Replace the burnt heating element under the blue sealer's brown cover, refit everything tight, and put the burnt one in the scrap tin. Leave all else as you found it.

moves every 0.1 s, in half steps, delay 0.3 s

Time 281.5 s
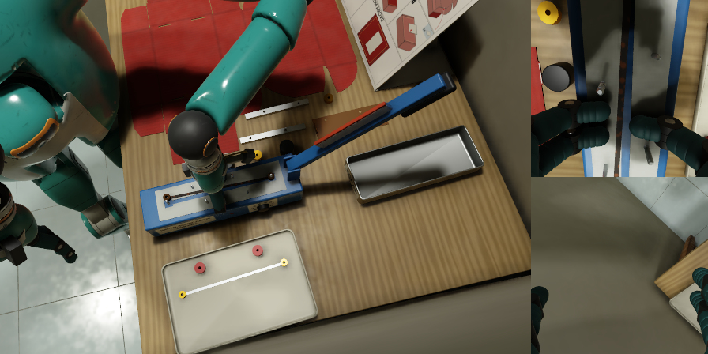C569 R410635264476587458552548570126t500425646i512574647m488574647e361575249 L468690316500600500519500402015t500517629i512485631m488485630e505624381

L500506500t500496500i500503500m500503500
Lt500494500i500505500m500505500
hold
Lt500496500i500505500m500504500
Li500504501m500504501
Lt500497501i500504501m500504501
Lt500497501i500504501m500504501
Lt500501500i500501500m500502500
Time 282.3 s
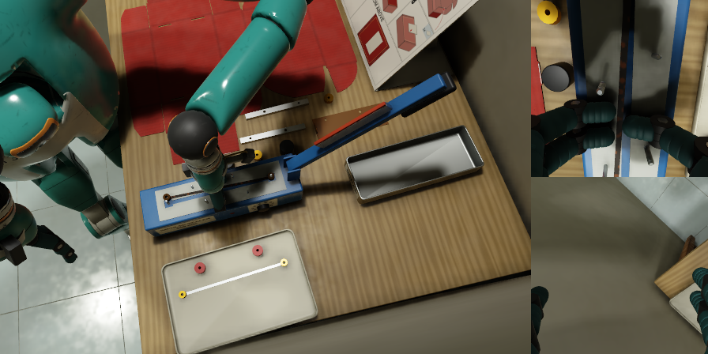C569 R410635264476587458552548570126t500425646i512574647m488574647e361575249 L468690316500600500519500402003t500510629i512490630m488490630e505625381

Lt500499498i500501499m500501499
L500506500t500498497i500502498m500501498
Lm500501499
Lt500497499
Li500502500
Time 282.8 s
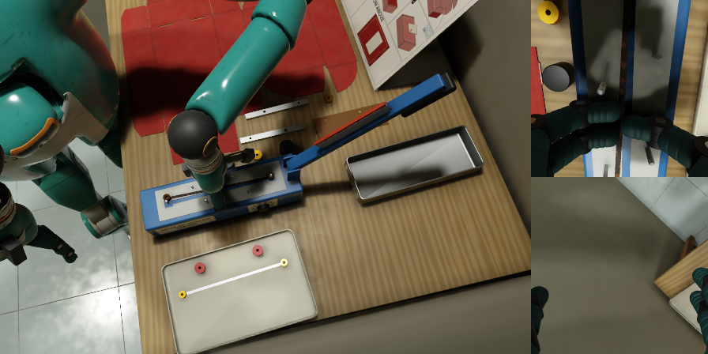C569 R410635264476587458552548570126t500425646i512574647m488574647e361575249 L468690316500600500519500402000t500509629i512493630m488493630e505625381

hold
hold
L500498500
L500492500
L500486500
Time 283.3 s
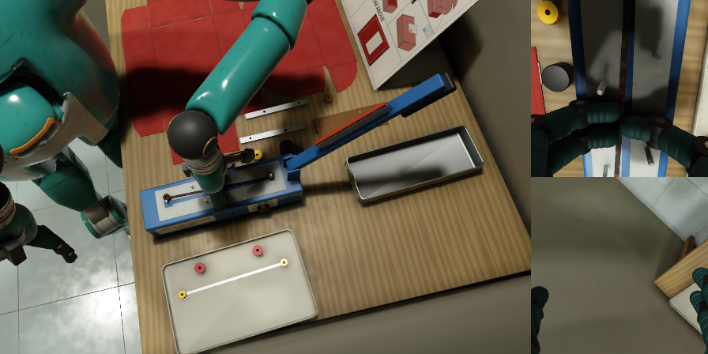C569 R410635264476587458552548570126t500425646i512574647m488574647e361575249 L468690316500600500519500402000t500509629i512492630m488492630e505625381

L500482500
L500478500
L500478500
L500486500
hold
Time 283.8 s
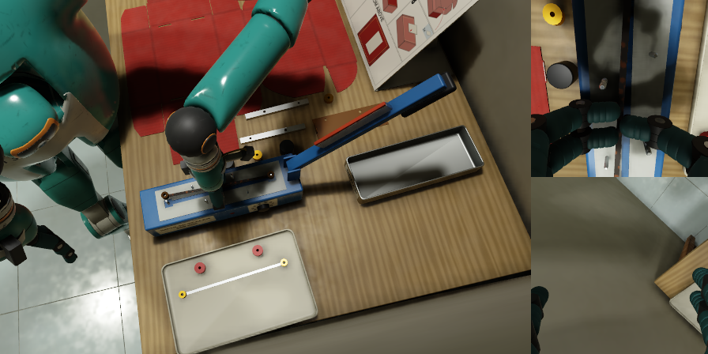C569 R410635264476587458552548570126t500425646i512574647m488574647e361575249 L468687316500600500519500402000t500509629i512492631m488492630e505623381

hold
hold
L500494500
L500488502i500503498
L497486516
L494486534
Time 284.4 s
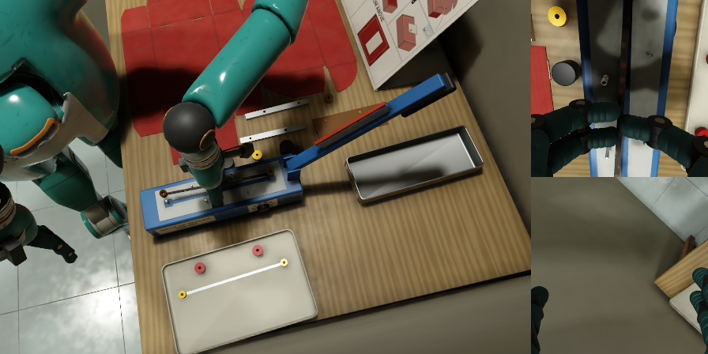C569 R410635264476587458552548570126t500425646i512574647m488574647e361575249 L468684316500600500519500402000t500509629i512492631m488492630e505622381

L495488558
L504490574
L526494581496500500500
L550500576492500498500
L573502558488498499500
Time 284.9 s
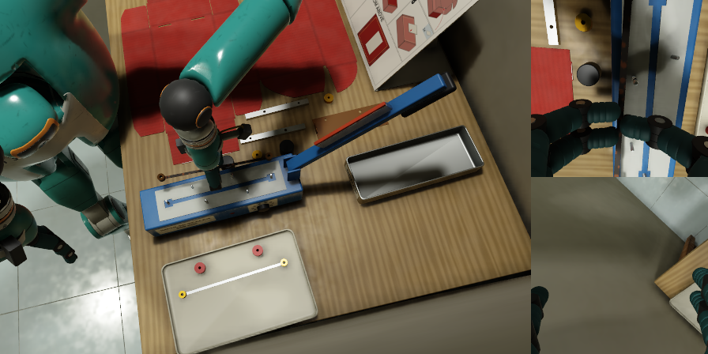C569 R410635264476587458552548570126t500425646i512574647m488574647e361575249 L468681328500600499519499402000t500509629i512493630m488492630e505616392

L588502542486496497500
L598502531484496497500
L599504527482498497500
L597504527482498497500
L595504527482498497500
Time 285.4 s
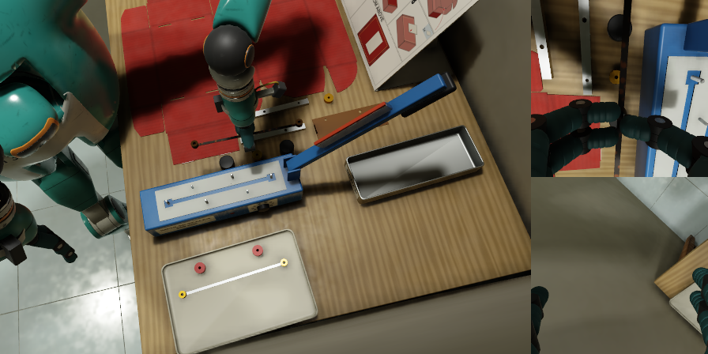C569 R410635264476587458552548570126t500425646i512574647m488574647e361575249 L488681342502599488521488403000t500509629i512493630m488492630e497597419

L595504527482496495500
L597504525482496495500
L599504519482498497500
L601504513482498497500
L598508505482498497500
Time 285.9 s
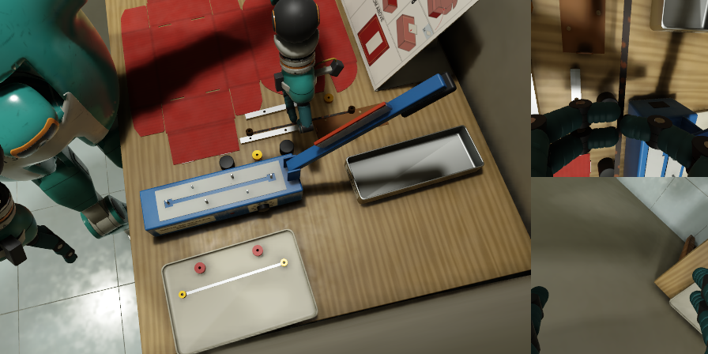C569 R410635264476587458552548570126t500425646i512574647m488574647e361575249 L511682348505596473523472407000t500509629i512493630m488492630e490588425

L600508499484498495500
L598508491490498497500
L597510485
Re500500500 L595514475e536564454
L588518468
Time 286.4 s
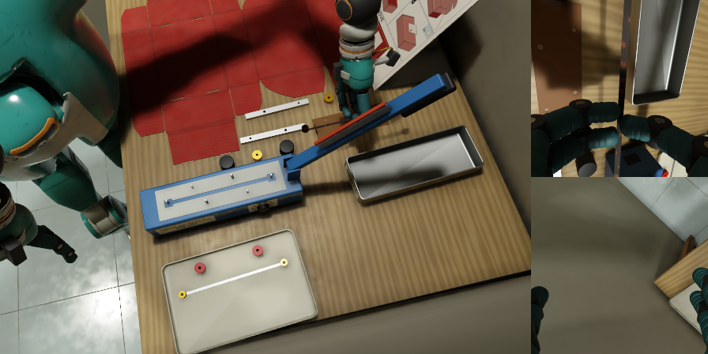C569 R410635264476587458552548570126t500425646i512574647m488574647e361575249 L539684349509590458525457413000t500509629i512493630m488492630e492591424

L576522460
L560526461
L546522462
L536518466
L527514475
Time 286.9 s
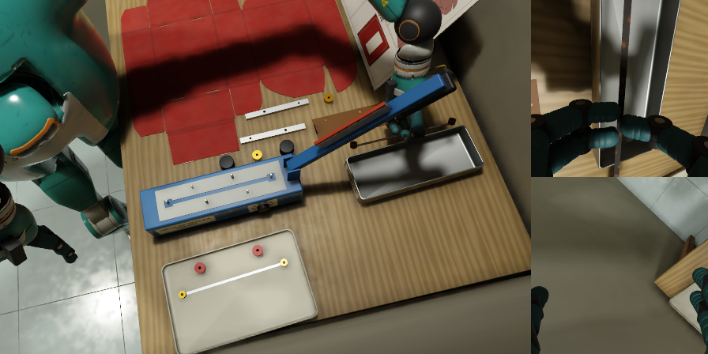C569 R410635264476587458552548570126t500425646i512574647m488574647e361575249 L563689340508590458525457413000t500509629i512493630m488492630e503612408

L517512483
L510506492
hold
hold
hold
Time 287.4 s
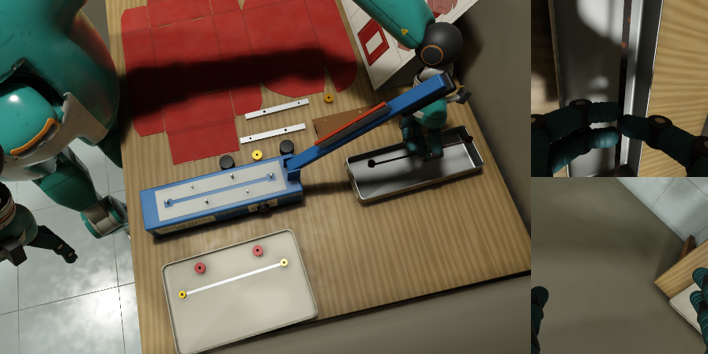C569 R410635264476587458552548570126t500425646i512574647m488574647e361575249 L570693333509590458524457413000t500509629i512493630m488492630e505619398

L500508494
L501516486
L503522482500498500500
L503522482
L501522484
L501522484
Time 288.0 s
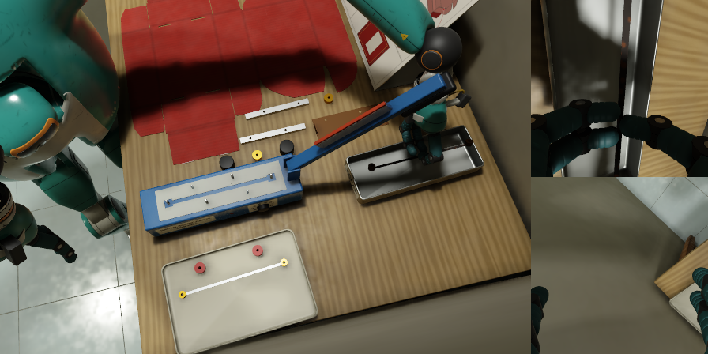C569 R410635264476587458552548570126t500425646i512574647m488574647e361575249 L570695331509590458525457413000t500509629i512493630m488492630e505621395

L503520488
L502518492m500501500
L502510496498498500500t500499499i500501499
Lt500501500i500499500m500499500
Lt500502500i500498500m500497500
